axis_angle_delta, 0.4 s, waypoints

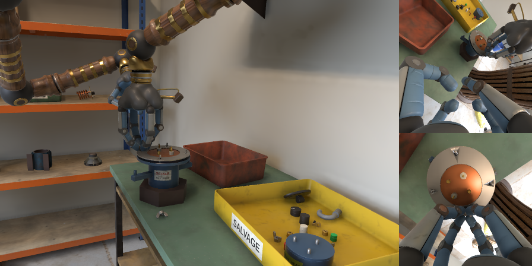R 399 57 159, 0 -1 -100, -100 1 0, 9, tips 0 -14 178, 13 0 177, -1 14 177, -14 0 177. L 499 291 219, -11 -76 -65, -10 -64 76, 14, tips 0 0 178, 34 0 132, 0 -34 132, -34 0 132. Base. Camera 16 -762 401, 57 79 -22, 82 -58 4

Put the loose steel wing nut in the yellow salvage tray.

right position: 0.0 0.0 0.0; rotation: 0.00 0.00 1.00 45.0; gripper: 0.0; thumb: 0.0 0.5 -0.3; index: -0.8 0.1 -0.4; middle: 0.2 -0.6 -0.3; ring: 0.9 0.0 -0.5
left position: 0.0 0.0 0.0; gripper: 1.4; thumb: 0.0 -0.1 0.0; index: 0.0 0.0 0.0; middle: 0.0 0.0 0.0; ring: 0.0 0.0 0.0
base: 0.0 0.0 0.0
